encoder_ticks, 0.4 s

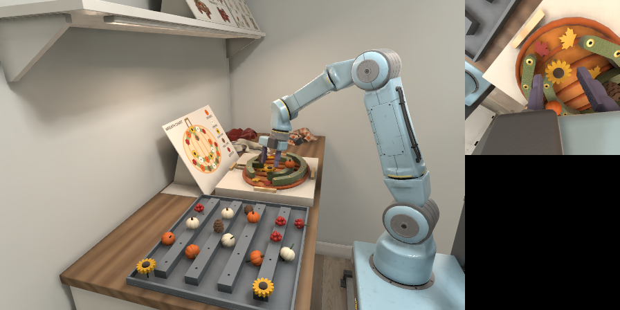R joints 25 14 -4 108 -2 67 -116, 464 -172 974, 12 18 -98, 87 -50 2, 50. Torso joints 408. Base. Camera 291 802 1363, 30 -89 -34, -95 -31 -4
2333,2212,2002,3277,2021,2813,727,50,408,0,0,2048

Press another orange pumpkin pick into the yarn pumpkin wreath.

2244,2154,2061,3317,1996,2823,782,50,407,0,0,2048
